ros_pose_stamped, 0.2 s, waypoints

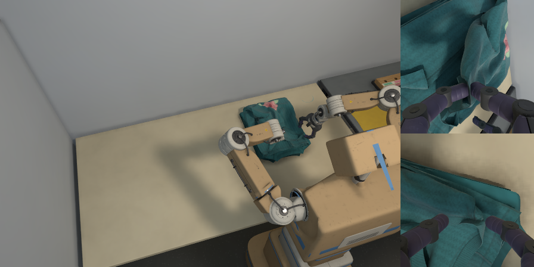R 481 -108 97, 31 9 -95, -93 -18 -32, 42, tips 0 -29 146, 0 29 147. L 500 65 157, 61 -36 -70, 64 -29 71, 0, tips 0 10 144, 0 -5 142. Base. Camera -339 654 1409, 58 -15 -80, -28 -96 -3
right_pose: {position: {x: 0.4808, y: -0.1082, z: 0.0972}, orientation: {x: -0.764, y: 0.624, z: -0.092, w: 0.137}}
right_gripper: {position: 0.0417}
right_thumb: {thumb_x: 0.0000, thumb_y: -0.0295, thumb_z: 0.1461}
right_index: {index_x: 0.0000, index_y: 0.0288, index_z: 0.1468}
left_pose: {position: {x: 0.5004, y: 0.0650, z: 0.1570}, orientation: {x: 0.782, y: 0.490, z: 0.180, w: 0.340}}
left_gripper: {position: 0.0000}
left_thumb: {thumb_x: 0.0000, thumb_y: 0.0100, thumb_z: 0.1437}
left_index: {index_x: 0.0000, index_y: -0.0047, index_z: 0.1424}
base: {forward: 0.0000, left: 0.0000, turn_left: 0.000}

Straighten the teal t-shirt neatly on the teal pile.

right_pose: {position: {x: 0.4888, y: -0.1067, z: 0.0858}, orientation: {x: -0.760, y: 0.637, z: -0.068, w: 0.107}}
right_gripper: {position: 0.0393}
right_thumb: {thumb_x: 0.0000, thumb_y: -0.0287, thumb_z: 0.1461}
right_index: {index_x: 0.0000, index_y: 0.0279, index_z: 0.1468}
left_pose: {position: {x: 0.5003, y: 0.0648, z: 0.1571}, orientation: {x: 0.782, y: 0.490, z: 0.180, w: 0.340}}
left_thumb: {thumb_x: 0.0000, thumb_y: -0.0139, thumb_z: 0.1297}
left_index: {index_x: 0.0000, index_y: 0.0248, index_z: 0.1231}
